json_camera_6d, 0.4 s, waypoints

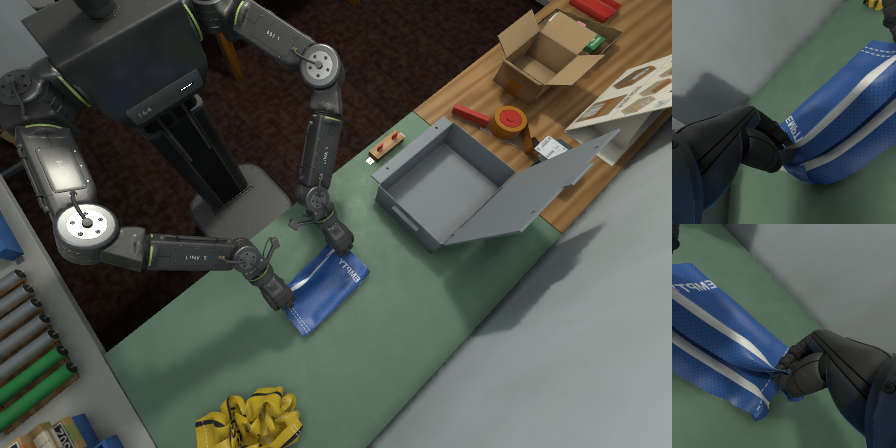R -133 198 876, 5 40 92, 68 66 -33, 0, tips 13 36 102, 17 46 105, 4 46 104, -11 43 103, -23 44 92. L 5 75 920, 5 40 91, -67 -67 33, 0, tips 13 -36 103, 18 -48 105, 3 -46 104, -11 -43 102, -23 -43 92. Base. Camera 951, -1 -35 -94
{"right": {"position": [-0.133, 0.198, 0.876], "rotation": [0.735, -0.636, 0.236, 0.676, 0.660, -0.326], "gripper": 0.000, "thumb": [0.013, 0.036, 0.102], "index": [0.017, 0.046, 0.105], "middle": [0.004, 0.046, 0.104], "ring": [-0.011, 0.043, 0.103], "little": [-0.023, 0.044, 0.092]}, "left": {"position": [0.005, 0.075, 0.920], "rotation": [-0.741, 0.630, -0.233, -0.670, -0.665, 0.330], "gripper": 0.000, "thumb": [0.013, -0.036, 0.103], "index": [0.018, -0.048, 0.105], "middle": [0.003, -0.046, 0.104], "ring": [-0.011, -0.043, 0.102], "little": [-0.023, -0.043, 0.092]}, "base": [0.000, 0.000, 0.000]}

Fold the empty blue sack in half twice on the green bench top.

{"right": {"position": [-0.132, 0.200, 0.876], "rotation": [0.735, -0.635, 0.236, 0.676, 0.661, -0.327], "gripper": 0.000, "thumb": [0.013, 0.040, 0.101], "index": [0.017, 0.043, 0.104], "middle": [0.004, 0.046, 0.104], "ring": [-0.011, 0.043, 0.103], "little": [-0.023, 0.045, 0.092]}, "left": {"position": [0.007, 0.077, 0.920], "rotation": [-0.741, 0.630, -0.233, -0.670, -0.665, 0.331], "gripper": 0.000, "thumb": [0.013, -0.041, 0.101], "index": [0.017, -0.043, 0.104], "middle": [0.003, -0.045, 0.104], "ring": [-0.011, -0.043, 0.102], "little": [-0.023, -0.043, 0.092]}, "base": [0.000, 0.000, 0.000]}
